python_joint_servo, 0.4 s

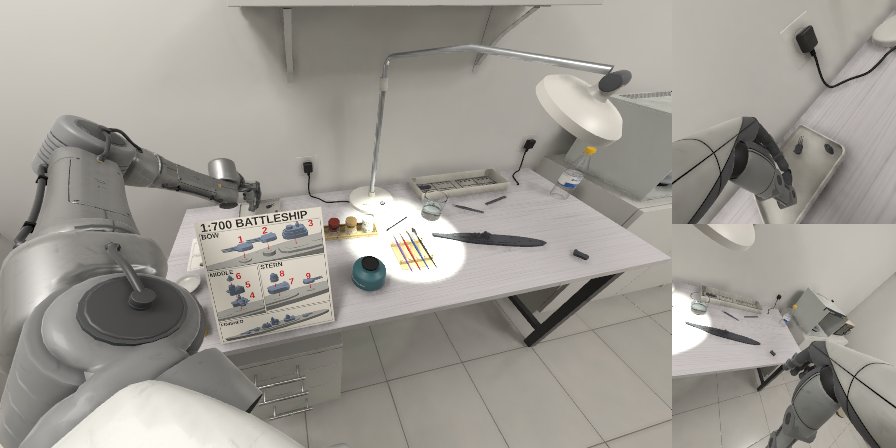R joints 54 68 -25 127 66 -98 58, 603 -301 357, 0 0 -100, 100 0 0, 104, tips 9 -10 133, 25 112 135, 7 113 135, -11 113 131. L joints 54 89 -99 81 56 -16 70, 581 733 39, 0 0 -100, -89 -46 0, 0, tips 18 -40 123, 19 -59 124, 7 -47 77, -11 -44 68. Torso joints 669. Base. Head 34 41. Camera 124 49 625, 62 42 -66, 57 -82 0
right.servo_j([0.947, 1.182, -0.432, 2.212, 1.151, -1.718, 1.015])
right.gripper.move(0.104)
right.move_thumb(0.009, -0.010, 0.133)
right.move_index(0.025, 0.112, 0.135)
right.move_middle(0.007, 0.113, 0.135)
right.move_ring(-0.011, 0.113, 0.131)
left.servo_j([0.950, 1.557, -1.730, 1.405, 0.977, -0.281, 1.217])
left.gripper.move(0.000)
left.move_thumb(0.018, -0.040, 0.123)
left.move_index(0.019, -0.059, 0.124)
left.move_middle(0.007, -0.047, 0.077)
left.move_ring(-0.011, -0.044, 0.068)
torso.move(0.669)
base.move(0.000, 0.000, 0.000)
head.move(0.602, 0.720)

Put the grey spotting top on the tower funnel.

right.servo_j([0.946, 1.182, -0.432, 2.210, 1.150, -1.717, 1.013])
left.servo_j([1.150, 1.576, -1.816, 1.469, 1.296, -0.302, 0.781])
left.move_thumb(0.018, -0.042, 0.122)
left.move_index(0.020, -0.057, 0.123)
left.move_middle(0.007, -0.047, 0.076)
